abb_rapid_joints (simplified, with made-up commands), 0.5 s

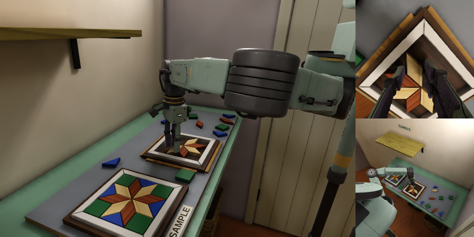R joints -69 103 91 121 79 83 -97, 636 58 807, 0 0 -100, 72 -69 0, 37. Torso joints 597. Base. Camera 371 670 1164, 36 -86 -37, -92 -39 2
MoveAbsJ [-69.1,102.6,91.1,120.9,79.4,82.5,-96.9], v10, fine, tool0;
g_MoveTo 37.0;
Set_torso [596.7];
Set_base [0.0,0.0,0.0];

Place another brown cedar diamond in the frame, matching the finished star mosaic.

MoveAbsJ [-69.1,103.5,89.4,120.9,77.8,83.5,-96.4], v20, fine, tool0;
g_MoveTo 37.3;
